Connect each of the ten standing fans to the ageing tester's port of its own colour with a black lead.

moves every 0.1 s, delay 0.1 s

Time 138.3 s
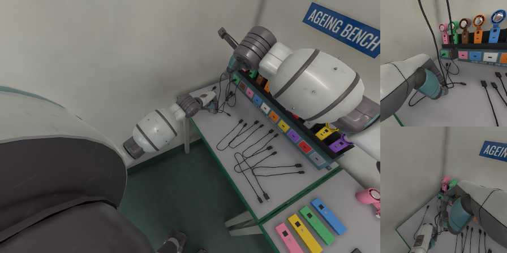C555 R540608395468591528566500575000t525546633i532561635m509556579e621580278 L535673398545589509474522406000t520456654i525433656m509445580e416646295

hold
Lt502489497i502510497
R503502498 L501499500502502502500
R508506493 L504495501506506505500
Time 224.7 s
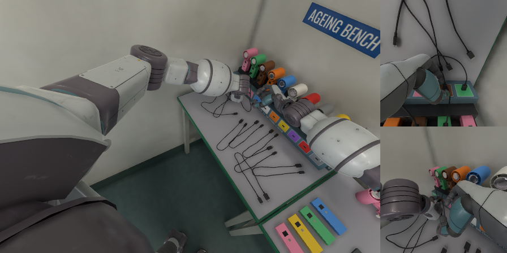C555 R581652400442570542548488587020t524530633i525587635m508554592e635597246 L577674443542525587503404527014t521467653i523419654m509446593e465583366

Rt500508500i501492500 L493488480t501491499i501505499m500500498
Rt500504500i500496500 L486477473t501484497i502513497m500501496
Ri500496500m500500501 L479467471t501484496i502515497e465481508
Ri500496500 L472458473t499506501i499494502m500500502e458475509
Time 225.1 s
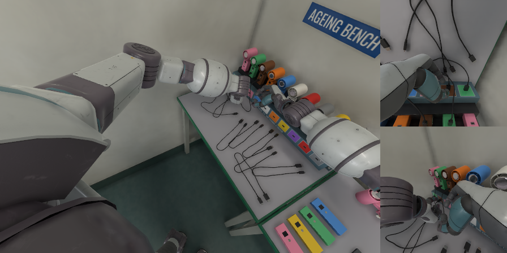C556 R581652399442570542548488587011t524536633i526580635m508554592e635596246 L572668434542525587503404527000t522456651i524427652m509446590e454579368

Rt500501500 L466453475500499500500t499511503i498491503
Rt500503500 L461452476498497499500
Rt500499500i500500501 L460454475496494497500
Rt500502499i500497499m500500498 L456461471492486492500i500499500
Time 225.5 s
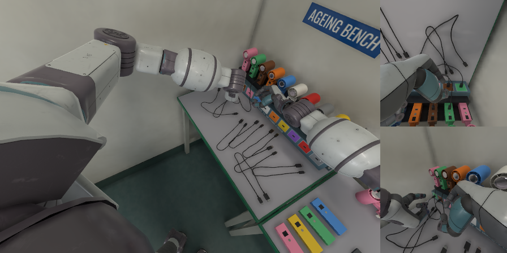C555 R581652399442570542548488587008t524537633i526577635m508554593e635596246 L558649423540526588501404528010t521464653i523420655m509446593e435569370

Rt500501500i500499500m500500499 L454472466488479487500
Rt500499500 L453481463485473484500e454497490
Rt500503499i500497499m500500499 L454485463484470483500e457497488
Rt500502500i500501500m500500501 L454487463483469482500e456497486
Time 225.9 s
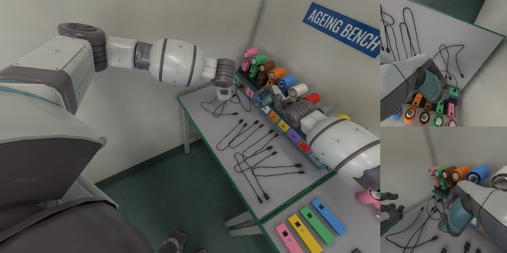C555 R581652399442570542548488587007t524537633i526576635m508554592e635596246 L539639409519536591474412540011t521464654i523420655m509446593e416567366

L454487464483470482500
L453489464483470482500
L453487465483469482500
L454487466482470482500
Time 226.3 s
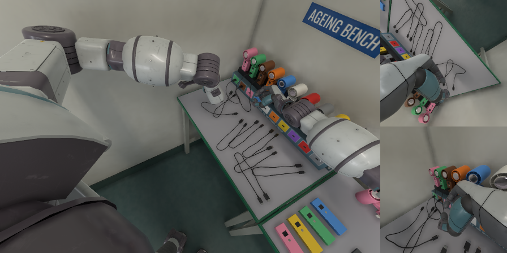C555 R581652399442570542548488587006t524539633i527577635m508554593e635596246 L519634394493555583437433539011t521464654i523420655m509446593e397565358

L456488468483471483500
L461491473486475485500
L468493478488480488500
L477495484491486491500
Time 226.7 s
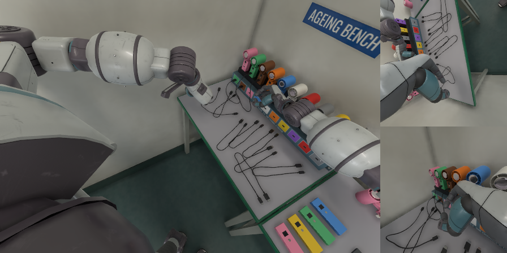C555 R581652400442570542548488587006t524539633i527577635m508554593e635596246 L502631381480574564412457522011t521464654i523420655m509446593e379559348

L485496490494490494500
L492499495
hold
L500500500
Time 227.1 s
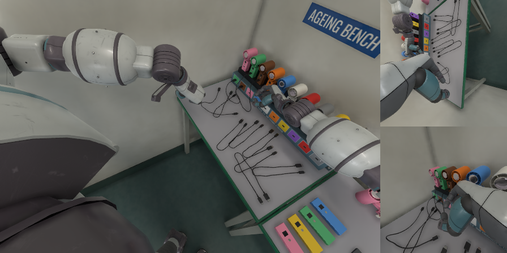C555 R581652400442570542548488587006t524539633i527577635m508554593e635596246 L497630377479580556407465514011t521464654i523420655m509446593e374556344

hold
R498500501t500498500i500503500 L500500500499499500500
R489500505498500496500t500497500 L497504501497495497500
R476500510496499492500 L494509503494490494500
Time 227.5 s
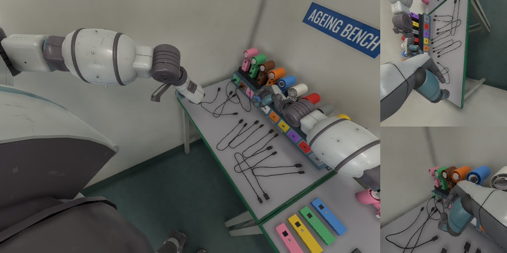C555 R581652400442570542548488587007t524538633i527578635m508554593e634597247 L496630377478581555407466514011t521464654i523420655m509446593e374556344

R462500516493498487500e483497532 L490515505490485491500
R451502521491498483500e476493544 L487518506487482488500
R442503525490498480500e467490555 L485522506484478486500
R437506526489498478500e457488562 L483524506483476485500
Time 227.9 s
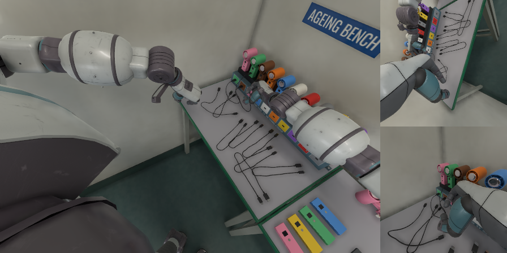C555 R565653406456583533543488589010t524537633i527579635m508554593e625595264 L493636378479590537402479497011t521464654i523420655m509446593e369555340

R436509527489498477500e448486566 L482526506483475484500
R437513527489498477500e439485565 L482525507483475484500
R439520525489499478500e431488560 L482526506483475483500
R445525523490499480500e427492551 L481526507483474483500
